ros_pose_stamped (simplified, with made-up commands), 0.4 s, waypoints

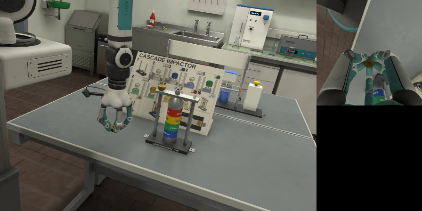R 327 -146 81, 0 0 -100, 93 -37 0, 21, tips 0 -19 144, 18 -7 144, 11 15 144, -10 15 144, -18 -5 144. Base. Camera -356 -601 522, 85 37 -38, 45 -88 14
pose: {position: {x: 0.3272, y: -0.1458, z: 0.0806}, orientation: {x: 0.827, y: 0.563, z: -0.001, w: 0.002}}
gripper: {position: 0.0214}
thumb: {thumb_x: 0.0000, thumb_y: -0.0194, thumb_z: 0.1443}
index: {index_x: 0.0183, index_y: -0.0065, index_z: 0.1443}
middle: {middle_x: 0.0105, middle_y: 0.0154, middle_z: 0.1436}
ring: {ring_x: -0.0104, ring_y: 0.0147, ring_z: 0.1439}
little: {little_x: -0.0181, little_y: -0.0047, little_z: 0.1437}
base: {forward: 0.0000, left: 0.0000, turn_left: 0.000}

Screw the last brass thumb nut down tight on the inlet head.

pose: {position: {x: 0.3404, y: -0.1989, z: 0.1469}, orientation: {x: 0.623, y: 0.782, z: -0.002, w: -0.001}}
gripper: {position: 0.0067}
thumb: {thumb_x: 0.0000, thumb_y: 0.0066, thumb_z: 0.1253}
index: {index_x: -0.0167, index_y: 0.0075, index_z: 0.1133}
middle: {middle_x: -0.0086, middle_y: -0.0135, middle_z: 0.1166}
ring: {ring_x: 0.0106, ring_y: -0.0153, ring_z: 0.1139}
little: {little_x: 0.0169, little_y: 0.0033, little_z: 0.1147}
